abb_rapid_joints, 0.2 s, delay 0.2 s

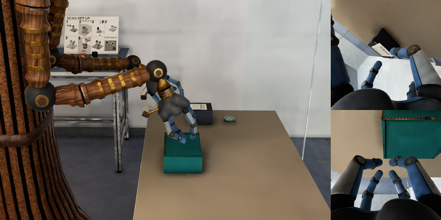R joints 3 -9 -22 111 -11 -79 -28, 559 -93 964, 42 0 -91, 63 71 30, 34, tips 0 -27 179, 26 0 179, 0 27 179, -27 0 179. L joints 10 -22 20 104 41 -43 -45, 516 437 914, 76 0 -65, -65 -1 -76, 41, tips 0 30 179, 146 0 157, 0 -30 179, -143 0 161. Torso joints 639. Base. Camera 518 -1684 1702, -3 93 -37, 100 3 0
T_ROB_R: MoveAbsJ [2.6,-9.1,-21.6,111.5,-10.9,-79.2,-27.7], vmax, fine, tool0;
T_ROB_R: g_MoveTo 33.7;
T_ROB_R: Set_thumb [0.0,-26.6,178.5];
T_ROB_R: Set_index [26.1,0.2,178.5];
T_ROB_R: Set_middle [-0.1,26.7,178.5];
T_ROB_R: Set_ring [-26.6,0.0,178.7];
T_ROB_L: MoveAbsJ [10.0,-21.7,19.9,104.0,40.6,-43.0,-45.3], vmax, fine, tool0;
T_ROB_L: g_MoveTo 40.6;
T_ROB_L: Set_thumb [0.0,29.8,178.8];
T_ROB_L: Set_index [145.9,0.1,157.4];
T_ROB_L: Set_middle [0.0,-30.5,179.1];
T_ROB_L: Set_ring [-142.7,0.2,160.6];
Set_torso [638.6];
Set_base [0.0,0.0,0.0];

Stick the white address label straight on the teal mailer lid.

T_ROB_R: g_MoveTo 34.1;
T_ROB_R: Set_thumb [0.0,-26.7,178.6];
T_ROB_R: Set_index [26.5,0.1,178.7];
T_ROB_R: Set_middle [0.0,27.1,178.7];
T_ROB_R: Set_ring [-26.4,0.0,178.8];
T_ROB_L: MoveAbsJ [7.5,-19.5,21.0,95.1,51.0,-34.1,-55.6], vmax, fine, tool0;
T_ROB_L: g_MoveTo 25.6;
T_ROB_L: Set_thumb [0.0,22.6,177.3];
T_ROB_L: Set_index [145.4,0.1,157.9];
T_ROB_L: Set_middle [0.0,-22.6,178.0];
T_ROB_L: Set_ring [-144.7,0.2,158.6];
Set_base [0.1,0.0,0.0];
